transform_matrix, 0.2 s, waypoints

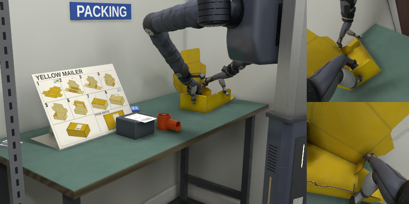R 644 -221 64, 15 5 -99, 94 31 16, 96, tips 15 -36 106, 21 130 107, 3 131 108, -13 131 104, -31 125 83. L 546 -29 56, 9 -12 -99, -48 86 -15, 4, tips 16 -36 124, 23 -55 123, 6 -55 122, -10 -44 57, -21 -41 52. Base. Camera -990 974 486, 87 -43 -23, -44 -90 0
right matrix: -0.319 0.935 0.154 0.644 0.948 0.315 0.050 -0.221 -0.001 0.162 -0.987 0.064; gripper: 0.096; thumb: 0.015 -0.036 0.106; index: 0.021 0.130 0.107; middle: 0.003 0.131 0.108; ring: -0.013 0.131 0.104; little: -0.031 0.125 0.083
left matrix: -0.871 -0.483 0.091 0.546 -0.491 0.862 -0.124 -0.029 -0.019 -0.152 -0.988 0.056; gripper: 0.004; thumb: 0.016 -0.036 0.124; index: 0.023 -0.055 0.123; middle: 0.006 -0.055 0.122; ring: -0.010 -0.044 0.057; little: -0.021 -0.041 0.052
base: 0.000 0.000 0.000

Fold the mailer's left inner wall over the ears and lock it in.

right matrix: -0.319 0.940 0.120 0.643 0.948 0.316 0.045 -0.222 0.004 0.128 -0.992 0.054; middle: 0.004 0.119 0.114
left matrix: -0.867 -0.494 0.059 0.546 -0.498 0.860 -0.109 -0.030 0.004 -0.124 -0.992 0.033; gripper: 0.000; thumb: 0.020 -0.073 0.103; index: 0.021 -0.044 0.117; middle: 0.006 -0.044 0.116; ring: -0.010 -0.043 0.057
